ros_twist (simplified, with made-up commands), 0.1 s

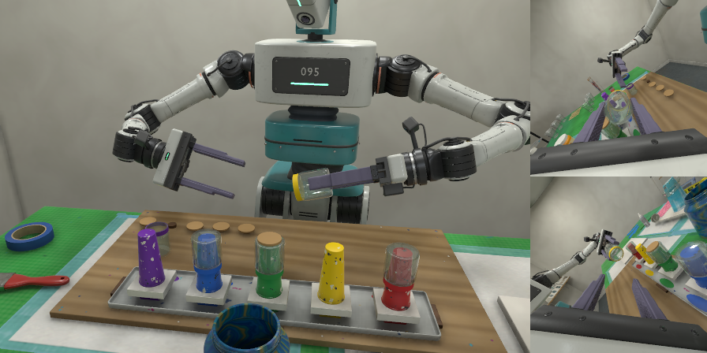R 452 -116 230, 0 98 -22, 55 -18 -82, 63. L 485 70 249, 5 -96 -26, -90 6 -42, 57. Base. Camera 1232 147 562, -90 -22 -37, -24 97 0

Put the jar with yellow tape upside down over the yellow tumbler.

right_twist: {linear: {x: -0.089, y: -0.228, z: -0.113}, angular: {x: -0.92, y: -0.28, z: 0.00}}
right_gripper: {position: 0.063}
left_twist: {linear: {x: 0.065, y: 0.050, z: -0.016}, angular: {x: 0.97, y: 0.28, z: 0.25}}
left_gripper: {position: 0.051}
cmd_vel: {linear: {x: 0.000, y: 0.000}, angular: {z: 0.00}}
